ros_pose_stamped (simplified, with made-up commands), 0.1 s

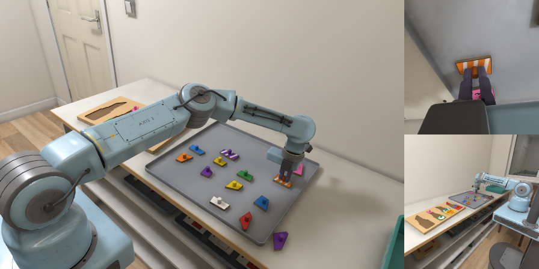R 697 -241 28, -1 0 -100, -7 100 0, 11. Base. Camera -11 -458 637, 64 54 -55, 66 -75 4
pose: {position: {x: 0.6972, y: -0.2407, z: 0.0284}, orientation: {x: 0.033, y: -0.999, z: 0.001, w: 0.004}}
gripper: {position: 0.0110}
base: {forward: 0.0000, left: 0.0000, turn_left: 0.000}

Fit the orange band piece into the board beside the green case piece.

pose: {position: {x: 0.6972, y: -0.2407, z: 0.0344}, orientation: {x: 0.033, y: -0.999, z: 0.001, w: 0.003}}
gripper: {position: 0.0004}
